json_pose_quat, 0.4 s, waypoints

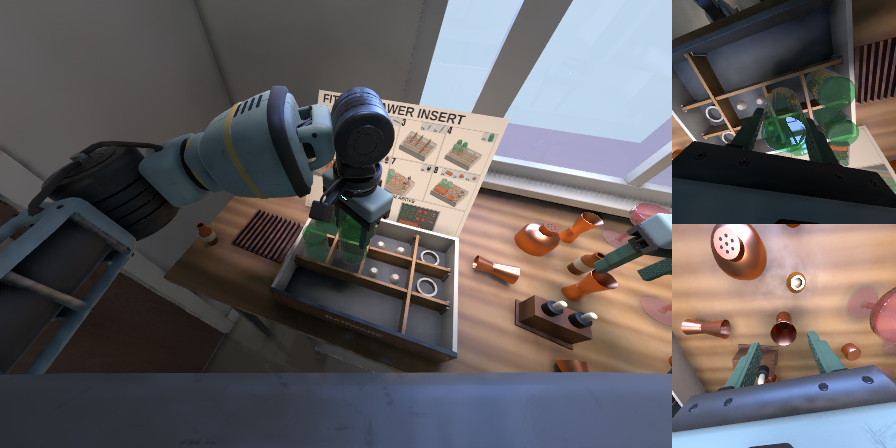R 378 -526 123, 0 0 -100, -19 -98 0, 64. L 449 -33 143, -1 -1 -100, 76 65 -2, 55. Base. Head 0 52. Camera 193 0 493, 62 0 -79, 0 -100 0
{"right": {"position": [0.378, -0.526, 0.123], "rotation": [0.001, -0.995, 0.095, -0.001], "gripper": 0.064}, "left": {"position": [0.449, -0.033, 0.143], "rotation": [0.002, -0.416, -0.909, 0.008], "gripper": 0.055}, "base": [0.000, 0.000, 0.000], "head": [-0.001, 0.906]}

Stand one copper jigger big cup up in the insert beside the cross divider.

{"right": {"position": [0.379, -0.526, 0.102]}, "left": {"position": [0.448, -0.027, 0.138], "rotation": [0.015, -0.416, -0.909, -0.021], "gripper": 0.045}}
